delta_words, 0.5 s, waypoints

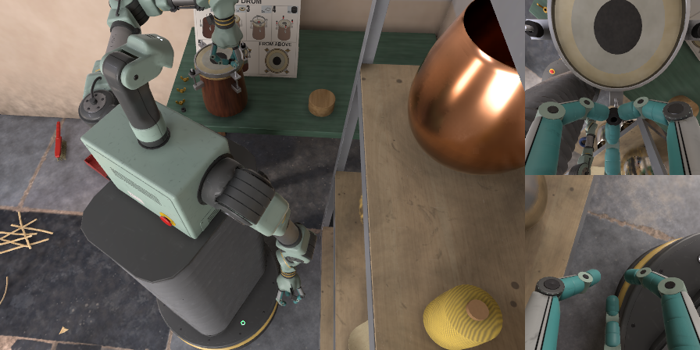R 40 1506 351, 1 91 -42, -94 15 30, 36, tips 0 -26 146, 22 13 147, -22 13 147. L -139 812 940, 0 100 -1, 38 1 92, 13, tips 0 16 132, 11 -6 132, -12 -7 132. Base. Camera 1839, -4 85 53, 100 4 0

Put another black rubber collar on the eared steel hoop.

R near 1 tipaway 0 open 1t500500501i500500500m500500500 L right 11 down 18 near 6 cw 1 close 13t500497498i496502497m504502496 B500500500
